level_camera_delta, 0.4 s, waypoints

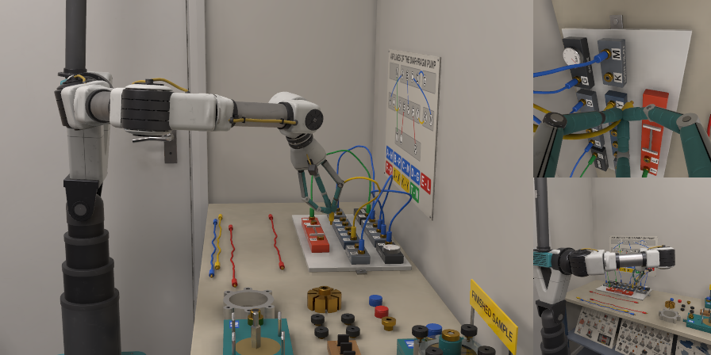R 157 444 1691, 37 87 33, -86 19 47, 0, tips 0 -5 200, 5 4 198, -6 5 200. Base. Camera 583, 0 21 98, 100 0 0

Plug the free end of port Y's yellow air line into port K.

R566530504501500498499t500507497i494496498m511493495 B500500500
